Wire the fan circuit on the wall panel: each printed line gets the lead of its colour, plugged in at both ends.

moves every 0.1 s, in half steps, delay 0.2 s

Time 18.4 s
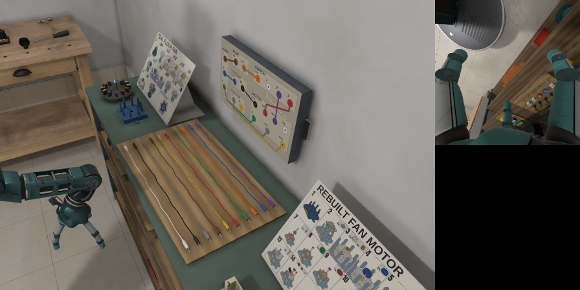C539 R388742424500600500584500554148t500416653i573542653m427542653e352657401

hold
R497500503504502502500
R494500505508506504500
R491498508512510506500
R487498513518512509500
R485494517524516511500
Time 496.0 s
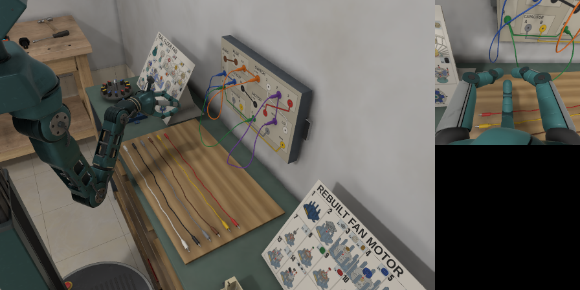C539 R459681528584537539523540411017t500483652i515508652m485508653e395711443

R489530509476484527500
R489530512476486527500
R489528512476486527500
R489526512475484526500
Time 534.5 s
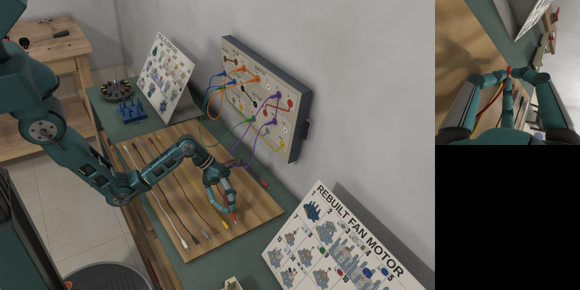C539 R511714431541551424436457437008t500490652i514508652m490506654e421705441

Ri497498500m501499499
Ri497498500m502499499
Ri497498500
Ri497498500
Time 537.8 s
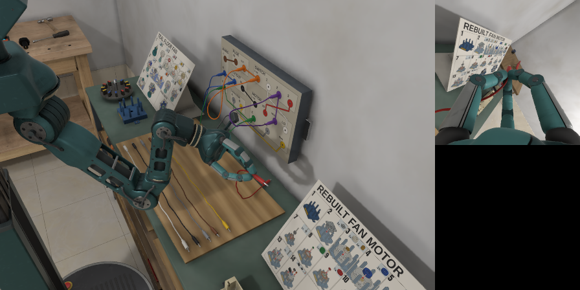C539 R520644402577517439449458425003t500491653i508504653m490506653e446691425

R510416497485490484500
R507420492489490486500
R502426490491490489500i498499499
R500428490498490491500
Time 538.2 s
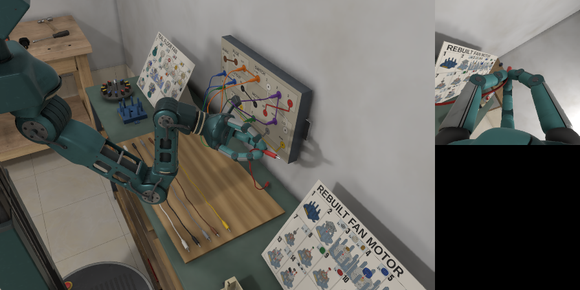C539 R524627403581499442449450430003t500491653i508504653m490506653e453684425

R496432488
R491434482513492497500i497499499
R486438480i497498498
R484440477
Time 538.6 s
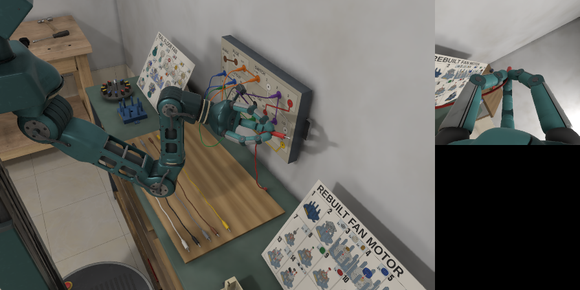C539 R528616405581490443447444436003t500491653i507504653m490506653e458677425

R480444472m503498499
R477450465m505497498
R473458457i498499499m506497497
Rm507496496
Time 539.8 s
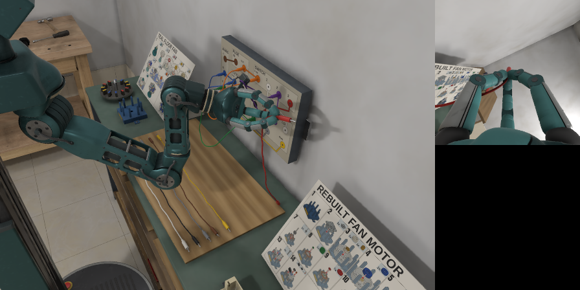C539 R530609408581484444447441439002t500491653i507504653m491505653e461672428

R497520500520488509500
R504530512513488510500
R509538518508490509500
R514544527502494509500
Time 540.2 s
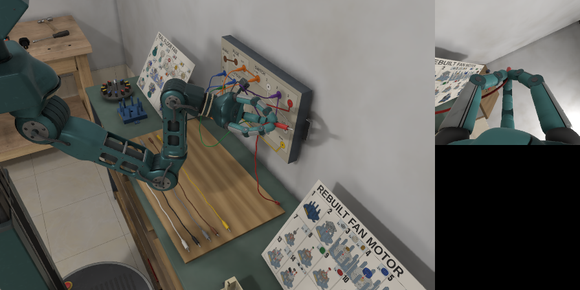C539 R529614408581488443448441438002t500491653i507504653m491505653e460674429

R515540529499496508500
R513536526499496508500
R508526517499498506500
R506520511497500503500
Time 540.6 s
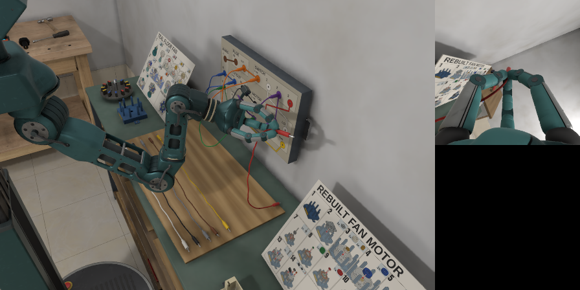C539 R532622413583493445453438437002t500491653i507504653m491505653e457678432

R504512505
hold
hold
hold
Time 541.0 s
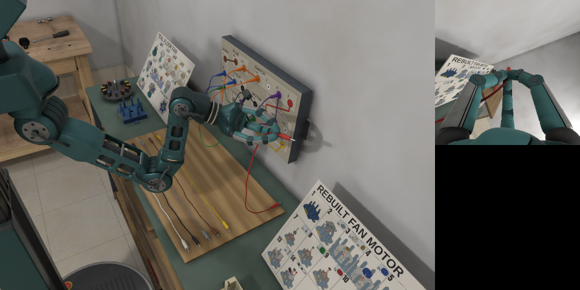C539 R533626415584494446455436438002t500491653i507504653m491505653e455680433

hold
hold
hold
R497498500494502502500
R496498501487502506500
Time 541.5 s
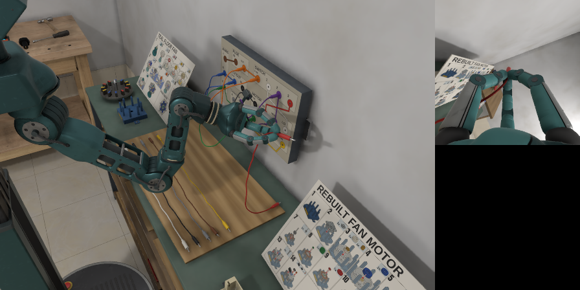C539 R533626415584494446455436437002t500491653i507504653m491505653e455681433

R494496499481504508500
R493494501478504510500
R492494499473504514500
R492494499470504514500
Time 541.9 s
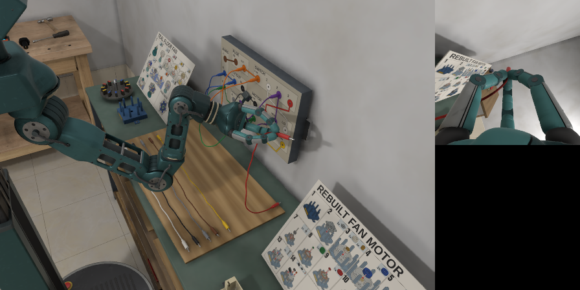C539 R532625415583492445456430443002t500491653i507504653m491505653e456680434

R490494500469506515500
R490494500467506516500
R489494499467506516500
R489494499467506516500
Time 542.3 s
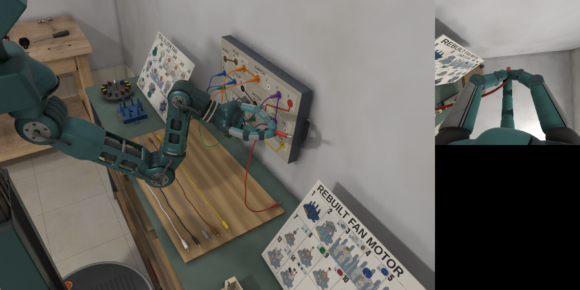C539 R531624415583490445463416461002t500491653i507504653m491505653e457678437

R489494499467506516500
R490494500467506516500
R490494500469506515500
R492492499469506515500
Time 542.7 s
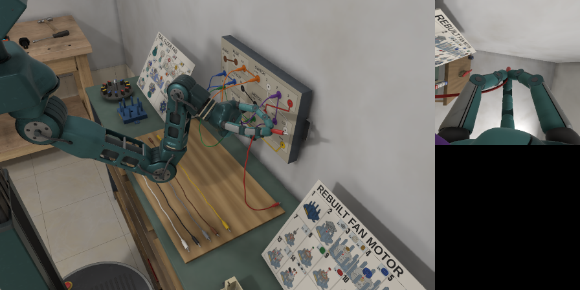C539 R528623415582487444473405484002t500491653i507504653m491505653e457677440

R490492498467506516500
R489494499467506516500
R489494499469506515500
R490494500469504515500
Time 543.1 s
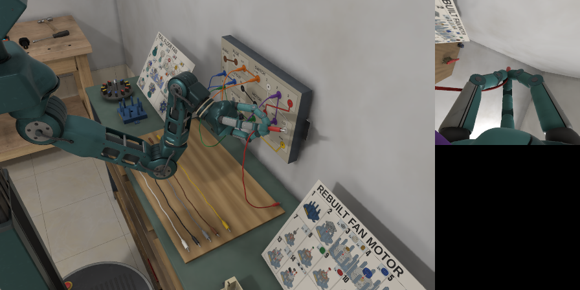C539 R526621414582484445485401508002t500491653i507504653m491505653e457676443

R492494499472504513500
R492494499475504510500
R493496498481504508500
R496498498488502507500
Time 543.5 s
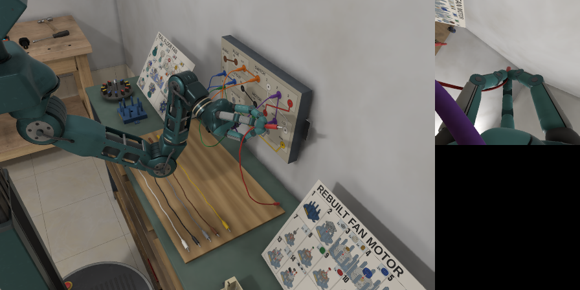C539 R524620415582481446497405530002t500491653i507504653m491505653e456677446

R499500498493500503500
hold
hold
R497498500
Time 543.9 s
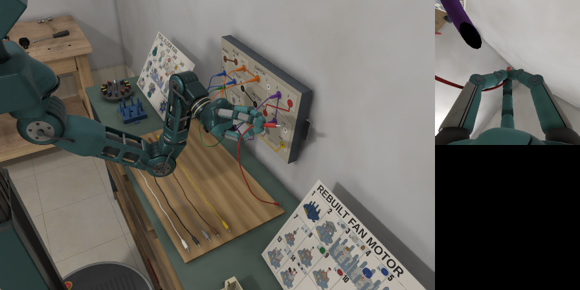C539 R523619414582479446502408539002t500491653i507504653m491505653e455677446

hold
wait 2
R501500504500494500500
R503498510500488500500
R507498518500482500500
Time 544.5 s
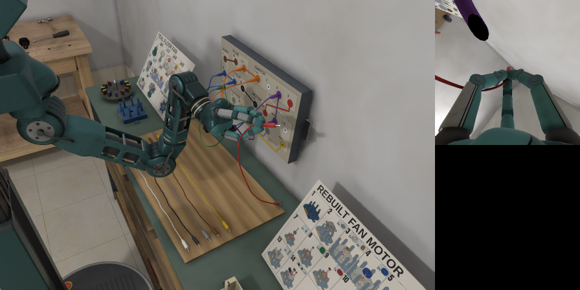C539 R523619415582479446502408539002t500491653i507504653m491505653e455677446

R508498522500478500500
R508498529500474500500
R510498531503470500500
R512498534503468500500
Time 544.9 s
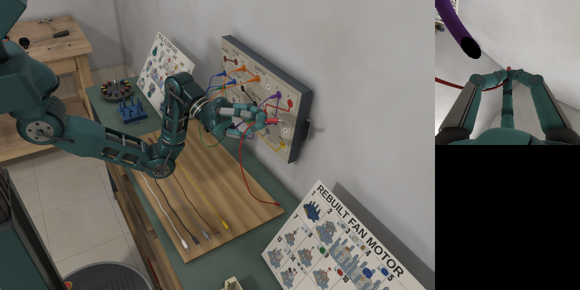C539 R525619419588479458497408539002t500491653i507504653m491505653e455678446

R511498532502468499500
R511498535502468499500
R509498534502468499500
R508498535500468500500
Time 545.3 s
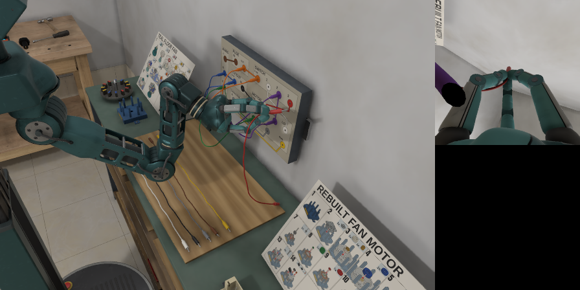C539 R528619427595479478488407535002t500491653i507504653m491505653e456678443

R506498533500468500500
R503498536500468500500
R501498536500468500500
R498500535500468500500
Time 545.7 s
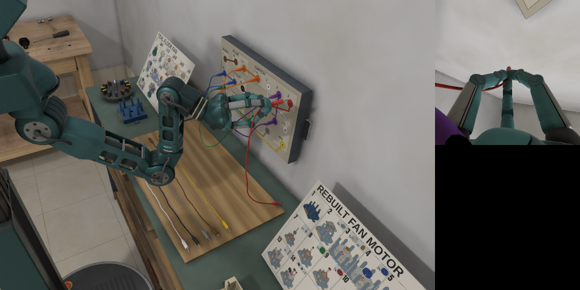C539 R530618435598479500480407531002t500491653i507504653m491505653e456679438

R498500535500468500500
R498500535500468500500
R499498534500468500500
R500498528500472500500
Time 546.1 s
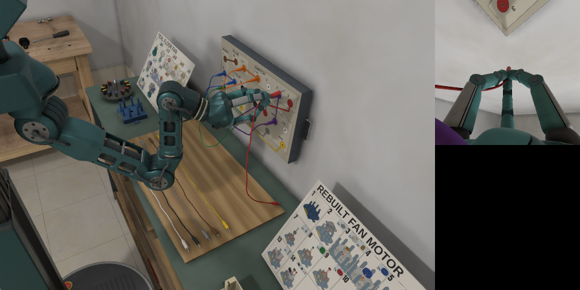C539 R529618443595479523474407525002t500491653i507504653m491505653e457679434

R500500526500476500500
R499500521500482500500
R499500514500488500500
R499498508500492500500
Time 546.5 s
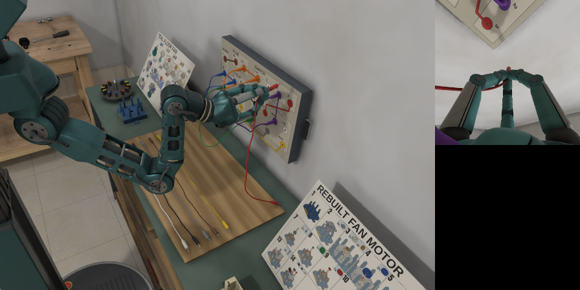C539 R529618449589479540469407520002t500491653i507504653m491505653e457678430

hold
hold
hold
hold
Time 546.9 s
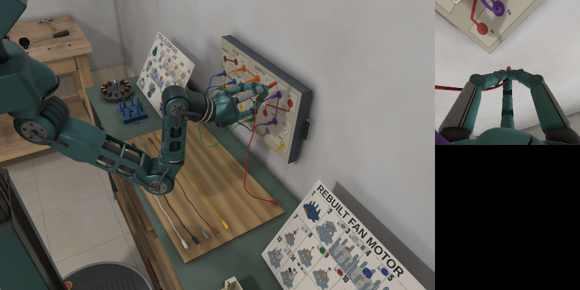C539 R529618451587479545468407518002t500491653i507504653m491505653e458678429

hold
R497500497494504499500
R495500497489510496500
R493500498485514494500
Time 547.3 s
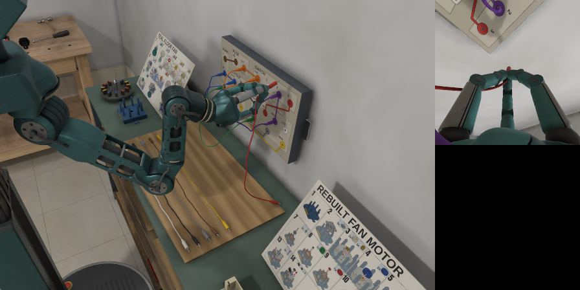C539 R529618451587479544468407519002t500491653i507504653m491505653e458678428

R492500499481516495500
R490500498477518493500
R489498496475518492500
R491500495477518493500
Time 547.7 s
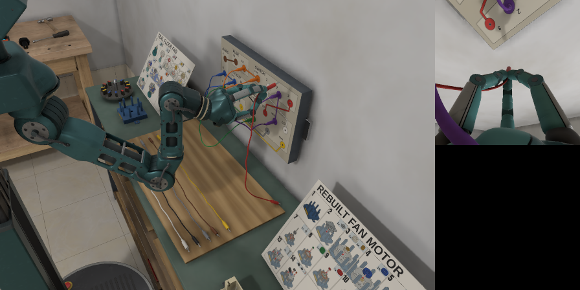C539 R528618450591482538468411533002t500491653i507504653m491505653e457678432

R491502495477518493500
R491514495476518496500
R489528496480514501500
R491540495487510506500
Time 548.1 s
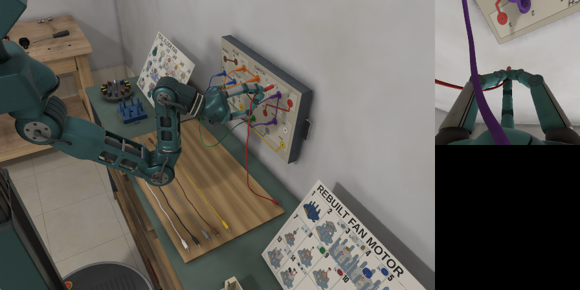C539 R526619449594483529469421553002t500491653i507504653m491505653e456679439

R492548493489506509500
R493548495493502511500
R493544495495500509500
R496534495496500508500
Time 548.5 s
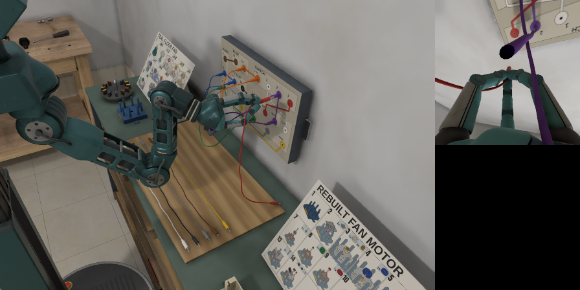C539 R524628448597490524477425562002t500491653i507504653m491505653e451684442

R496526495495502507500
R496516498
R497506500500500503500
hold
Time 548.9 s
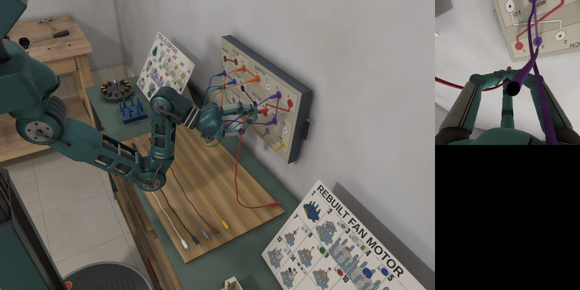C539 R523634447597496524481426564002t500491653i507504653m491505653e448687441

hold
hold
R499496493510498500500
R499492486522498498500
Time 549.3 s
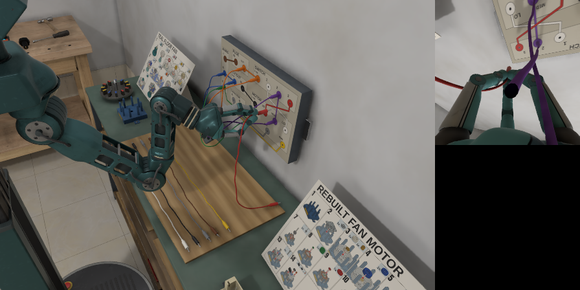C539 R523635447597497524482425564002t500491653i507504653m491505653e448687441

R499490480529498497500
R500488477529498497500
R498482478526496497500
R496476480519498495500
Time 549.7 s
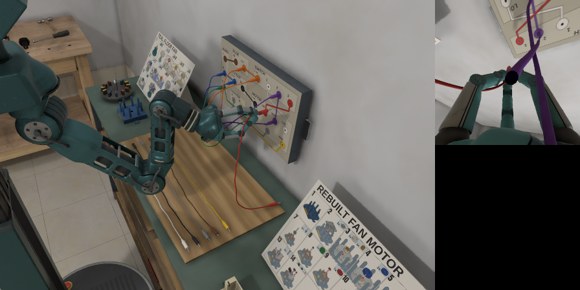C539 R523633444597491524480417552002t500491653i507504653m491505653e448688438

R496472483513498494500
R495470484508498494500
R494470487503498495500
R494474487503500495500
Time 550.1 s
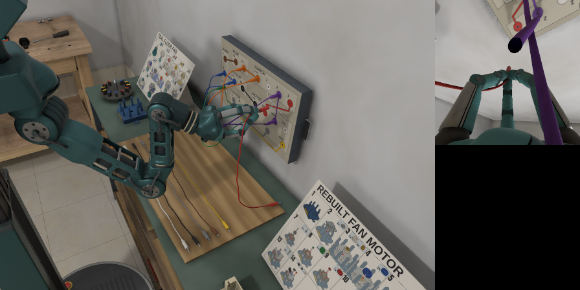C539 R523628440596484524476412540002t500491653i507504653m491505653e450687433

hold
R497494497
R497498500
hold
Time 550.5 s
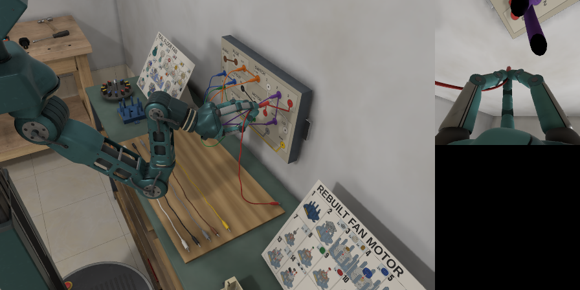C539 R522624438595481523473412538002t500491653i507504653m491505653e452685431

hold
R507502505501498502500
R516502513503498503500
R521504516504498502500
R520504515504498502500
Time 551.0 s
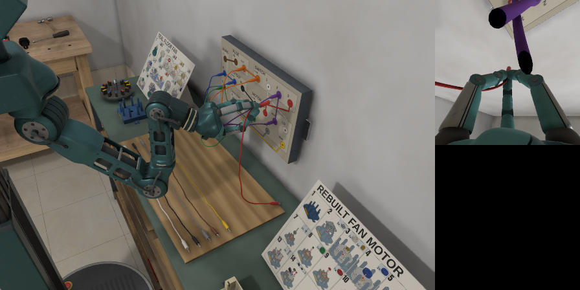C539 R523624439595481523473411537002t500491653i507504653m491505653e452685431

R512504508
hold
hold
hold
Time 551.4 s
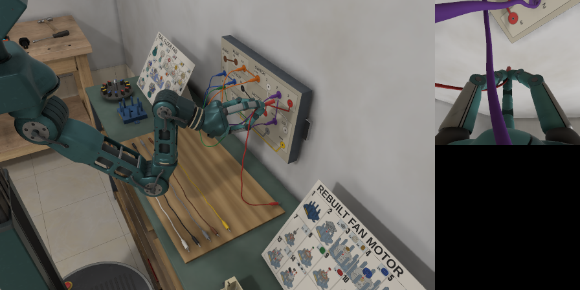C539 R526625441595481523474410535002t500491653i507504653m491505653e452684433

hold
hold
R502504499506500501500
R502508496513498503500
R504512492521498506500
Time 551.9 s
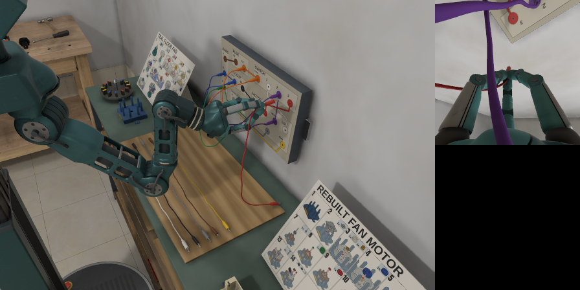C539 R526625441595481524474410535002t500491653i507504653m491505653e452684433

R505514491526496507500
R507520489532496510500
R506522488534496511500
R506522488537494511500
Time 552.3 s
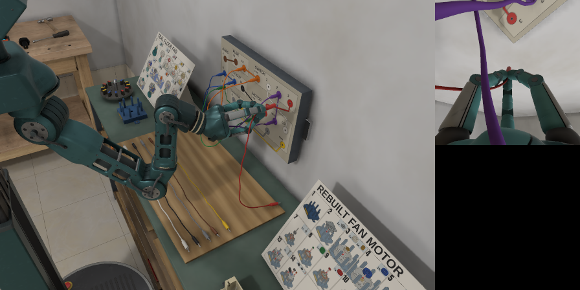C539 R527627439596481522476405519002t500491653i507504653m491505653e452685430

R508522488537494511500
R508522488537494511500
R506522488537496511500
R506522488537496511500
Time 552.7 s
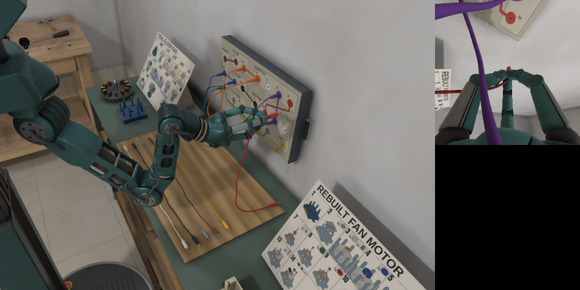C539 R529632437596482521484402492002t500491653i507504653m491505653e450687425

R506522488536496509500
R503524487538498508500
R503524487538502508500
R498522488536506507500
